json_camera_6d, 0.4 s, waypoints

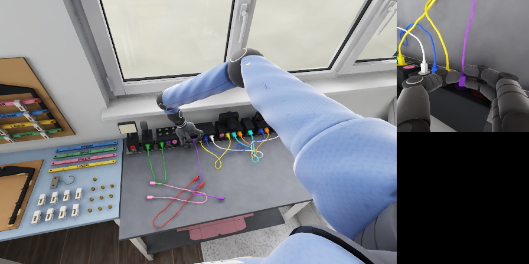R -23 64 1164, 36 58 73, -90 42 11, 5, tips 0 -16 157, 15 9 159, -15 13 161. Base. Head -16 49. Camera 961, 4 -66 -75
{"arm": {"position": [-0.023, 0.064, 1.164], "rotation": [0.244, 0.700, -0.671, -0.900, 0.421, 0.111], "gripper": 0.005, "thumb": [0.000, -0.016, 0.157], "index": [0.015, 0.009, 0.159], "middle": [-0.015, 0.013, 0.161]}, "base": [0.000, 0.000, 0.000], "head": [-0.284, 0.851]}

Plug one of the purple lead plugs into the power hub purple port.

{"arm": {"position": [-0.025, 0.055, 1.169], "rotation": [0.242, 0.664, -0.708, -0.894, 0.436, 0.103], "gripper": 0.000, "thumb": [0.000, 0.002, 0.147], "index": [0.015, -0.006, 0.151], "middle": [-0.015, -0.005, 0.151]}, "base": [0.000, 0.000, 0.000], "head": [-0.284, 0.851]}
